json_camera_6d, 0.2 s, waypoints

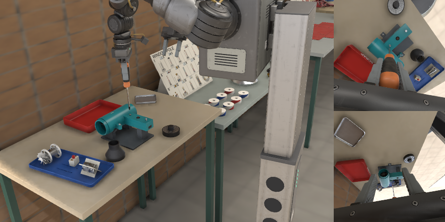R 17 -266 1750, -19 98 -5, 90 15 -42, 54. L -160 -142 1489, 6 89 45, -6 45 -89, 29. Base. Camera 791, -4 -90 -44
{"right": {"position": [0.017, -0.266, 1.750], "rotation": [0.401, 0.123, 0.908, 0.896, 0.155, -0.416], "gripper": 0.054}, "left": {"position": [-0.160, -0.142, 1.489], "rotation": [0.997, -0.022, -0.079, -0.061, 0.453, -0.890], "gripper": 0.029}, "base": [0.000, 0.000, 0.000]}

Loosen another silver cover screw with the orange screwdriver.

{"right": {"position": [0.017, -0.266, 1.750], "rotation": [0.401, 0.123, 0.908, 0.895, 0.156, -0.417], "gripper": 0.054}, "left": {"position": [-0.159, -0.139, 1.489], "rotation": [0.996, -0.017, -0.089, -0.072, 0.452, -0.889], "gripper": 0.000}, "base": [0.000, 0.000, 0.000]}
